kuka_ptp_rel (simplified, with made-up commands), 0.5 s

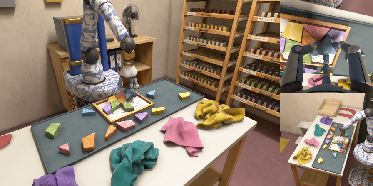R joints -15 8 -1 130 0 42 -57, 381 75 70, 1 0 -100, 34 94 0, 37, tips 0 -27 146, 23 13 145, -23 13 146. Torso joints 496. Base. Camera 1124 -415 531, -70 53 -48, 60 80 -1

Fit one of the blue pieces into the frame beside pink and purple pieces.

PTP_REL {A1 0.05, A2 0.55, A3 0.03, A4 1.41, A5 0.01, A6 -1.96, A7 -0.02}
GRIP(21.7)
